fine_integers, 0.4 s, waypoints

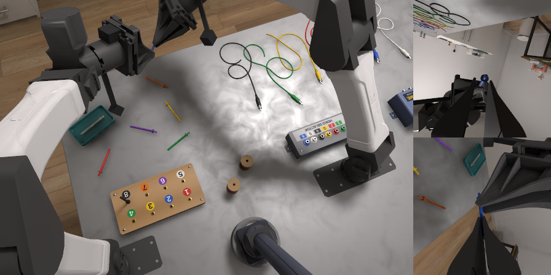R 470 46 152, 2 85 -52, -2 52 85, 4. L 455 78 142, 46 -81 -37, 85 52 -8, 19. Camera 29 104 667, 34 -14 -93, -36 -93 1
46953,4649,15182,-96,27217,15213,369,45488,7785,14222,9340,17927,-7404,1914

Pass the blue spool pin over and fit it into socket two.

46876,4595,15171,-23,27203,15352,0,44901,8297,14532,9359,17917,-7424,1948
